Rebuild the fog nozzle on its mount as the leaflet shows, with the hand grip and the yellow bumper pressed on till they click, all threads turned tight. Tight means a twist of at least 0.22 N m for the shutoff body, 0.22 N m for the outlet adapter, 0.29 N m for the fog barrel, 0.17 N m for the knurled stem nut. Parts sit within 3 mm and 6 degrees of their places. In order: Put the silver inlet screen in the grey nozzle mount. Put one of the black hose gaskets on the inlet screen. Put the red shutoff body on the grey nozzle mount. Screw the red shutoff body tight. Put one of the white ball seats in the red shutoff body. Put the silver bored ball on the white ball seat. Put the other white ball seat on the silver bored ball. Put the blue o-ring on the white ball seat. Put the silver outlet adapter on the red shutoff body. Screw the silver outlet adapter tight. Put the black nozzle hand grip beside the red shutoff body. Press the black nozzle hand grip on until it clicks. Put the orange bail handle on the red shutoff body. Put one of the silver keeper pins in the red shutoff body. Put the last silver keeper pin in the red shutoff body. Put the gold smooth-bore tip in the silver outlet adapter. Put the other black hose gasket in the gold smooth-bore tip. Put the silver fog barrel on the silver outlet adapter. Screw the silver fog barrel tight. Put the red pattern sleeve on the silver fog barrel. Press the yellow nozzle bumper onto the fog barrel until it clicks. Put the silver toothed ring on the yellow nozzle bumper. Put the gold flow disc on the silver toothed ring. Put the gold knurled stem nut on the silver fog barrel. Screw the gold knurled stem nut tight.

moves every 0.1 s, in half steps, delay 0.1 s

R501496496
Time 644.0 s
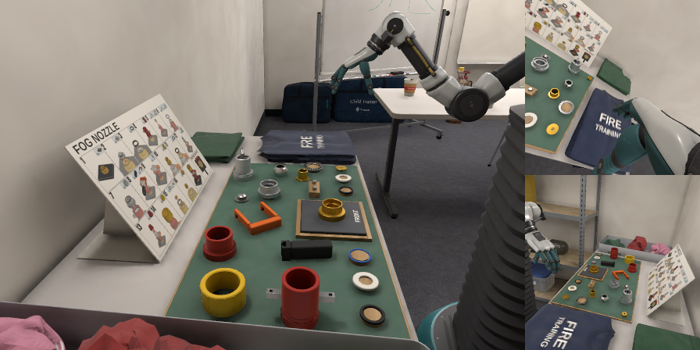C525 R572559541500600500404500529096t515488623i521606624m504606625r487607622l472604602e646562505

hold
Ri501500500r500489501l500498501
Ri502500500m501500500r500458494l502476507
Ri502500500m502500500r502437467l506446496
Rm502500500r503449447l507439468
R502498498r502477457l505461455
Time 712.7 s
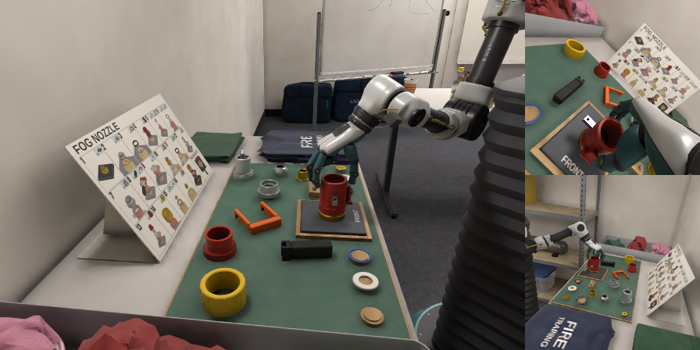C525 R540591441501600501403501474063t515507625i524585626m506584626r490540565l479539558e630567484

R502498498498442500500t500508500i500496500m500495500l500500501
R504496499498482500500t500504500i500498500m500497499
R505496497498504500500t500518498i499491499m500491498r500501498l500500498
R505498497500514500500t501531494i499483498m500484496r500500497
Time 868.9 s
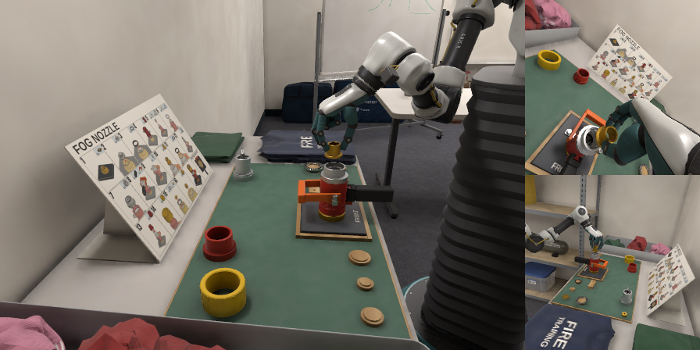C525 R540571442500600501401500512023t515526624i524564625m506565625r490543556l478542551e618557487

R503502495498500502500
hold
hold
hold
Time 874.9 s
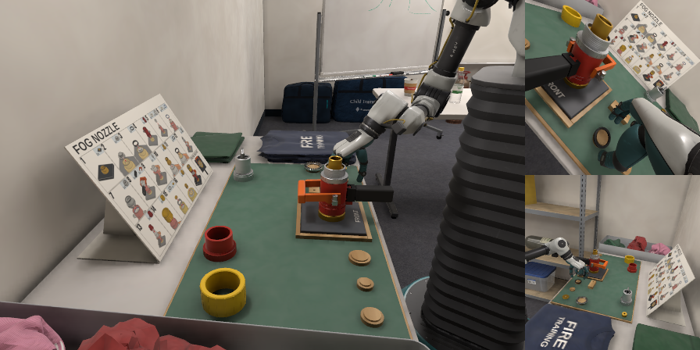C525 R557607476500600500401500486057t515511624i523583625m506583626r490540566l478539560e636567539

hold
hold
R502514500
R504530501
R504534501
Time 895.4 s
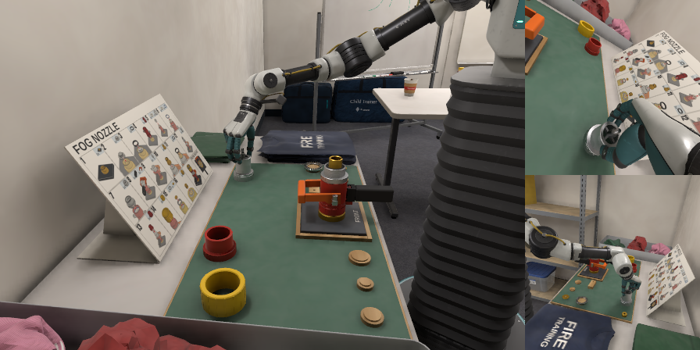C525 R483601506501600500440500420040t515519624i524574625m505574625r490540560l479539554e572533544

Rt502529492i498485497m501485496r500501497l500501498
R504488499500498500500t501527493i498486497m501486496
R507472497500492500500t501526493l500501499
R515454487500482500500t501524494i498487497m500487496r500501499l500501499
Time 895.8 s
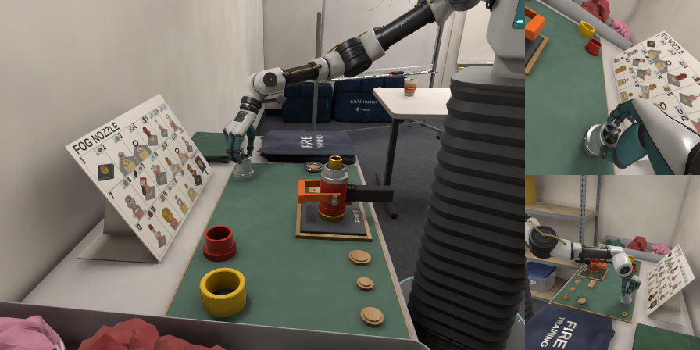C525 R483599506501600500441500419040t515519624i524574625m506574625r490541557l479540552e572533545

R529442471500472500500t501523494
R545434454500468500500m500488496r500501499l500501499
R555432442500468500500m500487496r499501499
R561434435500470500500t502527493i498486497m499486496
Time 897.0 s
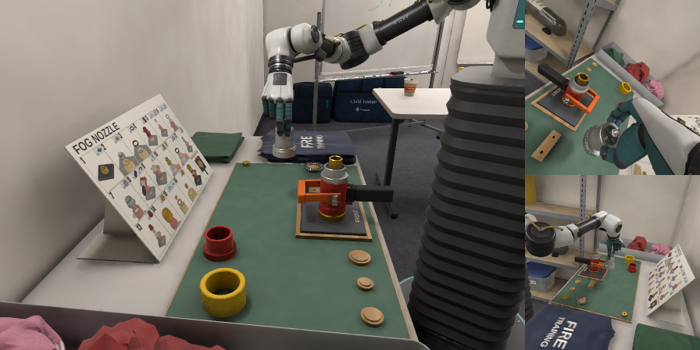C525 R516566469500600501493501400040t515518624i524573625m506573625r489543556l478542551e571530548

R567452424500476500500
R568454422498474500500
R570456423498472500500t502526493i498487497m500487495
R567462426500470500500t501525494m500487496
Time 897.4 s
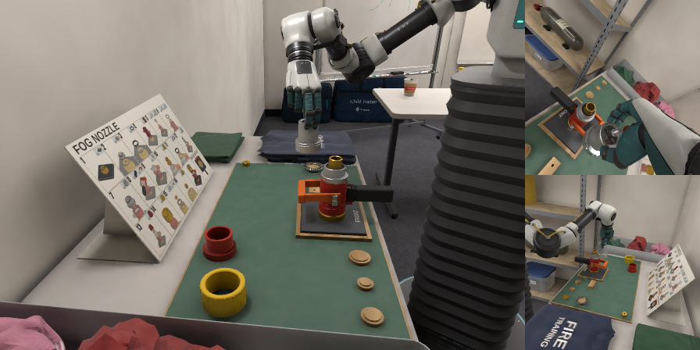C525 R529557453500600500511500401040t515518624i524573625m506573625r489543556l478542551e573539532

R564470430500468500500i498488497m500488496
R553486444500466500500t502526493i498487497m500487496
R537502459500466500500
R523510476500472498500t502528493i498486497
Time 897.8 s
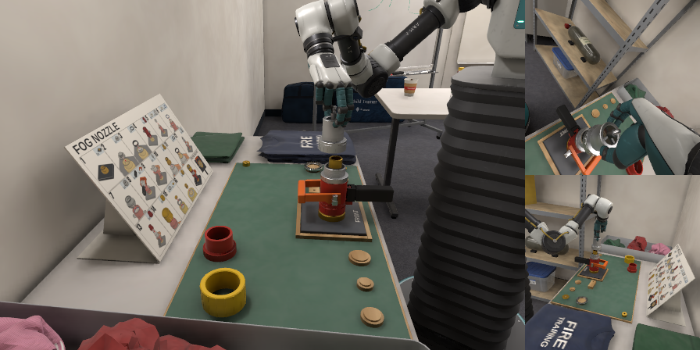C525 R540554441499600500534500406040t515518624i524573625m506573625r489543556l478542551e576544514

Rt502529492m500486495
R504498499500496500500t502530492i498485497
hold
hold
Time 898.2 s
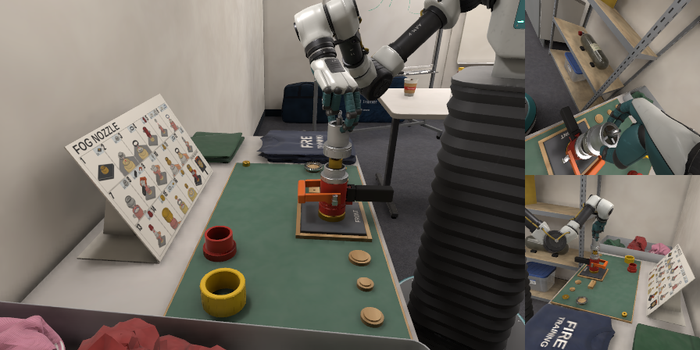C525 R541556440500600500540500408040t515518624i523573625m505573625r489543556l478542551e577544511

R501518504t501528492
R499540506
R501550506t501527493i499486497m501487496
R502538502498500502500
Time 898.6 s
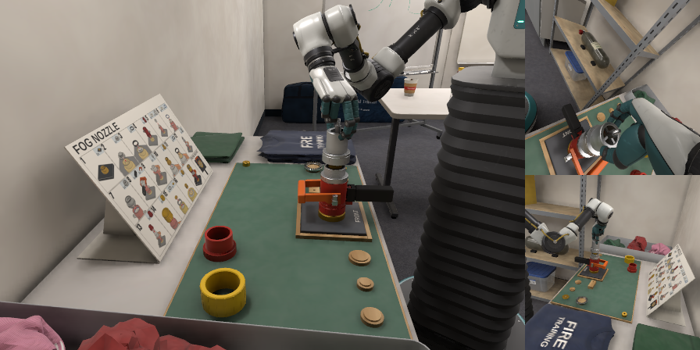C525 R540563441500600500540500408040t515518624i524573625m506573625r489543556l478542551e579546513

R504522501
Rt502526494i498487497
Rt502525494
Ri498488497m499488496
R504496501500508500500t502524494
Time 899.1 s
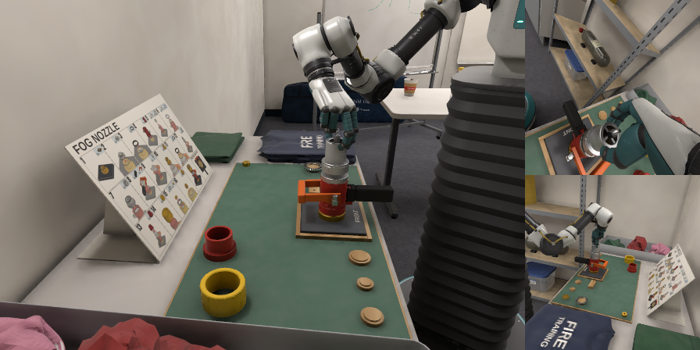C525 R540566441500600500540500408040t515518624i524573625m506573625r489543556l478542551e580548514

R502496500500542500500
R502494500502580500500t503526494m500487496
R502494500500602500500t503528493i498486497
R500496498500606502500t503530492i498485497m500485495
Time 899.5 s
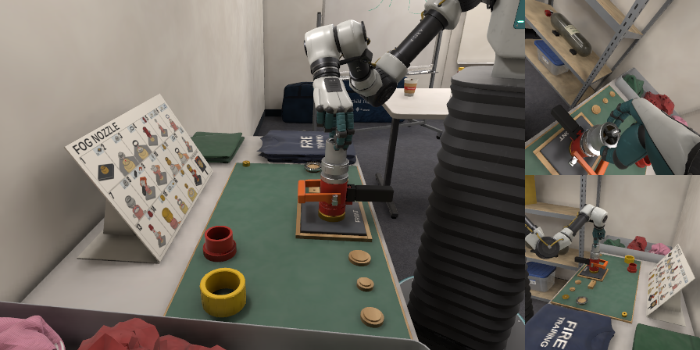C525 R540566441500600500496500400040t515518624i524573625m506574625r489543556l478542551e586553518

R500496500500606502500
R500494500500604502500t502529492
R500496500502604500500m500486495
R500496500502604500500t502528493
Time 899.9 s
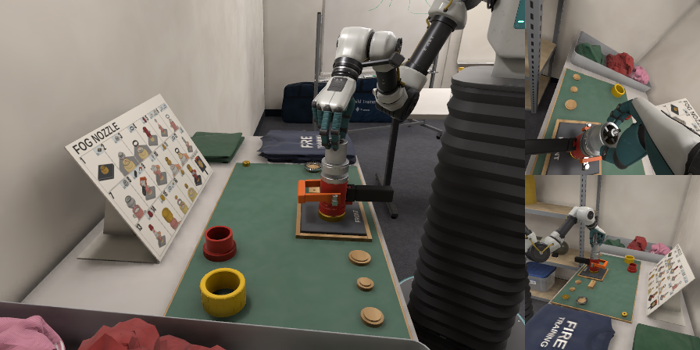C525 R540566441500600499429500429040t515518624i524573626m506573625r489543556l478542551e603562506

R500496502502604500500
R502496502502608500500t502527494i498487497m500487496
R502496502504608501500t502525494m500488496
R502496502504606501500t502524494i498488497
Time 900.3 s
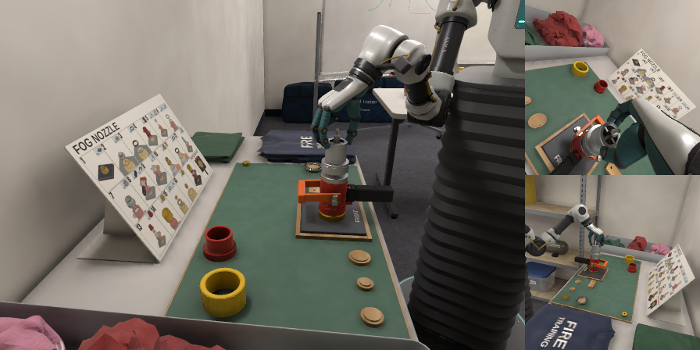C525 R540566441501600500400501496040t515518624i524573626m507573625r489543556l478542551e615560487

R502496502502606500500
R501496504502600500500t502519496i498491498m500491497
R501496504502566502500t501508499i499497499m500497499
R503496503502524502500t500499500i500501500m500501500
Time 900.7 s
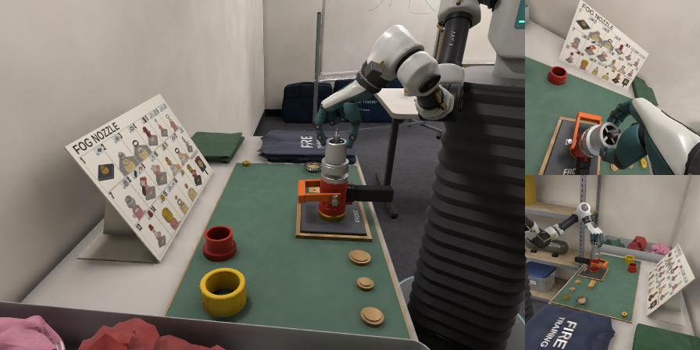C525 R540566441500600501418500557041t515517624i524573625m507573625r489543556l478542551e613553476

R503496503500498500500t500498500i500503500m500504500
R502496502500486500500t500496500i500505500m500505500
R502496500498452500500t500494500i500509500m500508500r500499504l500499501
R502498498500412500500i500507500l501498505
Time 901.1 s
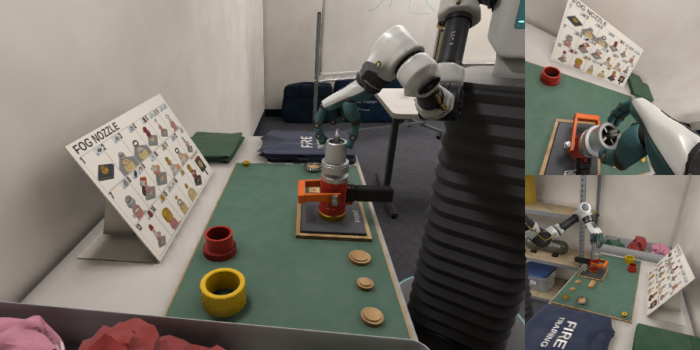C525 R540566441500600500411500546052t515512624i524579625m507579625r489542557l478541551e614555478

R504498499500390500500t500498500i500504500r501497504l500499504
R502496500500384500500r500499505l500499503
R502496498498386500500t500501500r500499505l501498503
R502496498498388502500r500501503l501499503
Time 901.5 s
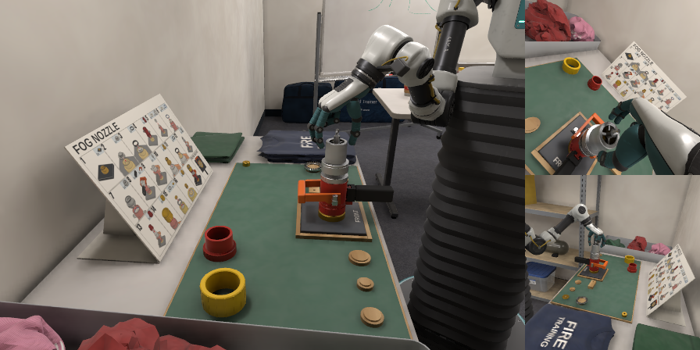C525 R540566441500600501405500470058t515510624i524583625m507583625r490540564l478539556e612562493

R504496499500390500500t500501500r500500502
R504496499500392500500l500500502
R505496497498394500500r500500501
R506496499498392498500l500500501
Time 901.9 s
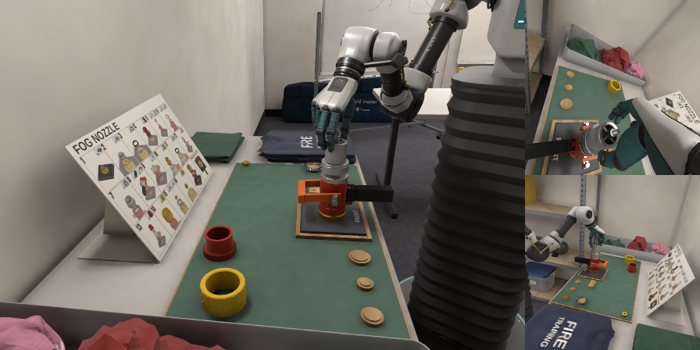C525 R540566441499600501453500412057t515511624i524583625m507583625r490540566l478538559e596559512

R506496499498392498500
R504496499498390498500
R504496501498386498500t500511500i500489500m500489500
R502496500500384498500t500507500i500496500m499497500
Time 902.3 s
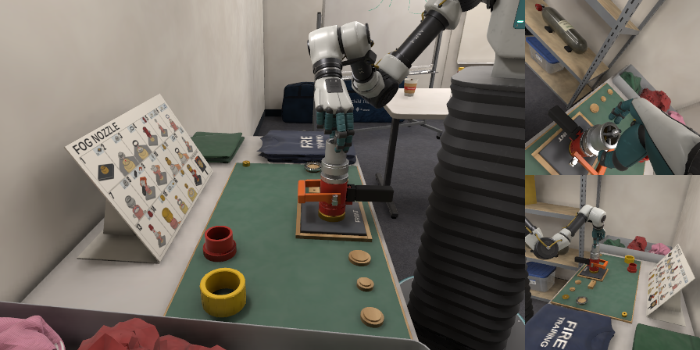C525 R541566441499600500528500404053t515513625i524581625m507580625r490540566l478539559e582549515

R502494500498406498500t500502500i500497500m500497500
R504494499498452498500t499500500i500497500m500499500
R504496499500490500500t500515497i499491499m500491498r500500499l501501499
R504496501500508500500t502529493i498485497m499486496r500500497l501501497
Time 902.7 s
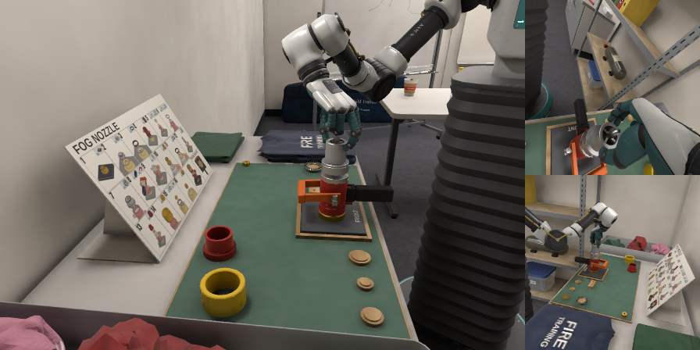C525 R540566441500600500564500423043t515516625i524574625m506575625r490540566l479539559e578545507

R504496501500530500500t503536489i498484496m499484495
R502496500502568500500r500500497l501500497
R502496498502600500500t504536489i498482496m500483495r500500497l500500498
R502496498500614502500t504535489l500500498
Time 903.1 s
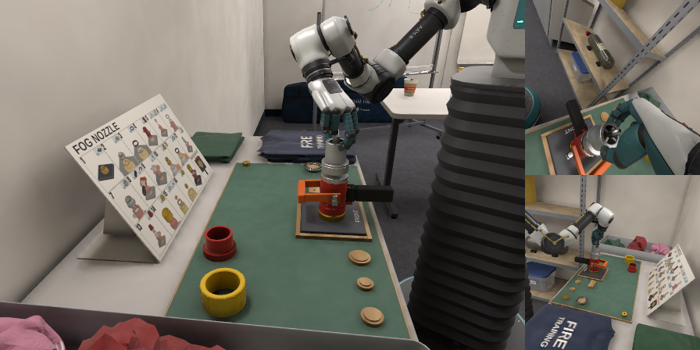C525 R540566441500600501528501404040t514519624i524573625m506574625r490540562l479540555e582549515

R500496498500616502500r500500497l500500498
R500496498500612500500t504533490i498484496m500485495l500501498
R500496500500608500500t504529492i498486497m500487496r500501497l500501498
R500498500500606500500t503526493i498487497m500488496l500501498
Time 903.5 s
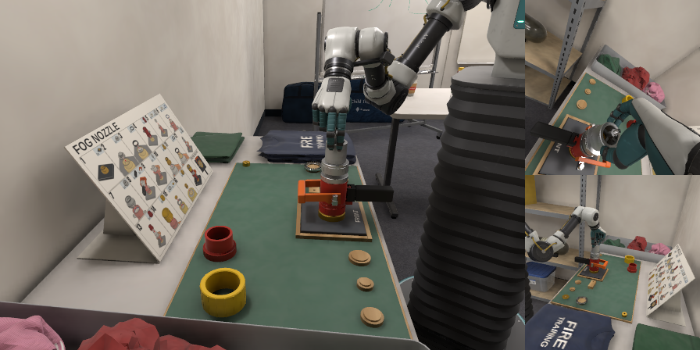C525 R540566441500600500452500412040t515518624i524573625m506574625r490541559l479540553e596559513

R500498500502608500500t503524494i499488497m500489497r500501498
R500496500504608501500i499489497r500501498l500501499
R500498502504610501500t502523495m499490497
R502498502502612500500t502524495m499489497r500501499
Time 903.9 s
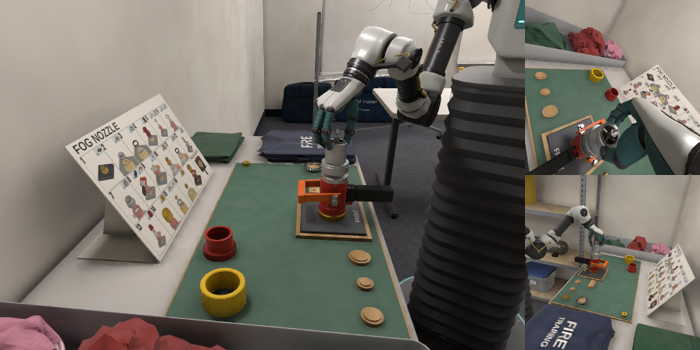C525 R540566441500600499405500470040t515518624i525573625m507573625r490542556l478542551e612562493

R502498502502614500500t502527493i498487497m499488496r499501499
R502498502502618498500t502530492i498486497m500487496
R502496502502612500500t503532491i497485497m500486496
R502496502502576500500t503534489i497484496m500485495
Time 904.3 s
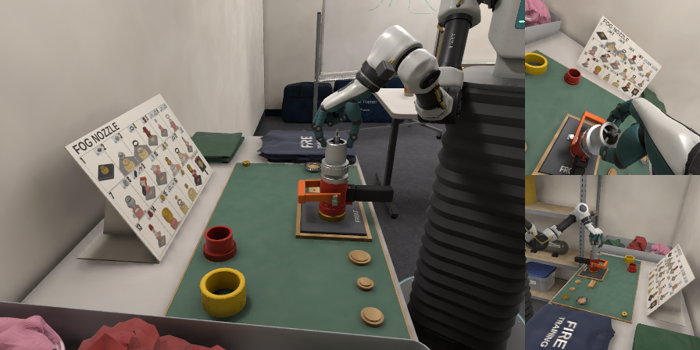C525 R540567441500600500412501547040t515518624i524572625m506573625r489543556l478542551e614555478

R502496502502532500500
Rt504533490i498485496m500486495
Rt503532491m500486496
Rt502526494i499488498m500489497
R502496502500496500500t501510498i499496499m500496499
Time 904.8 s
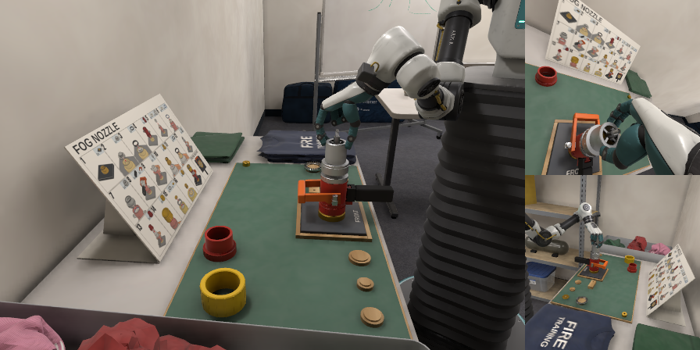C525 R540567441500600500420500560040t515518624i524572625m506573625r489543556l478542551e612553476

R502496502500494500500t500499500i500501500m500501500
R502496502500490500500t500497500i499503500m500503500
R504496501500484500500t499496500i500505500m500505500
R504496501500452500500t499494500i500509500m500509500r500498503l500500502
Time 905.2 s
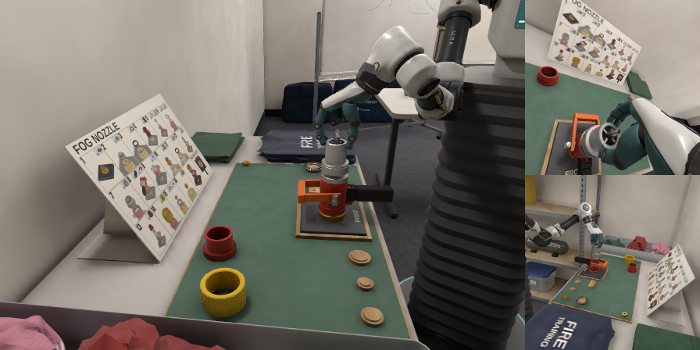C525 R540566441500600501417500556046t516514625i524574625m506575625r489543556l478542551e613554477

R504498499500414500500i500507500m500507500r500498506l500499503
R502498498500390500500t500498500m500504500r501498506
R502496498498384500500t500501500r500500503l501498505
R502496498498384500500r500500502l501499503
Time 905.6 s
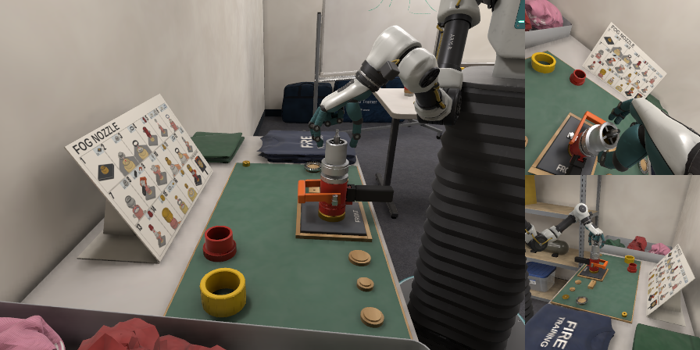C525 R540567441500600501400500500058t515509624i524582625m507582625r490540562l478541554e614561488

R502496498498386500500r500500502l500500503
R504496499500390500500r500500502l500500502
R504496499500392500500r500500502
R505496497498392500500r500500502
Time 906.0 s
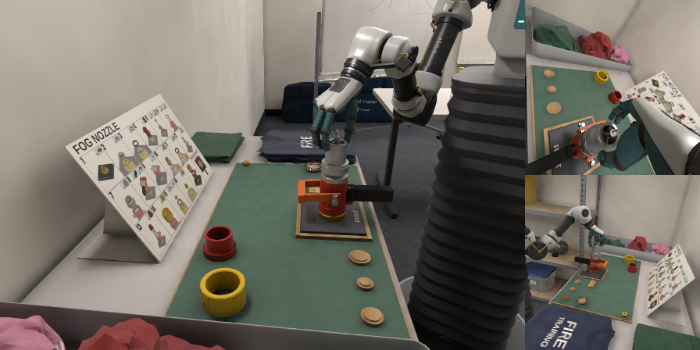C525 R540567441499600501430501428057t515511624i524582625m507582625r490540564l478540558e601561508

R506496499498396498500r500500502l501500501
R506496499498394498500
R504496499498390498500
R504496499498386498500t500511500i500489500m500489500
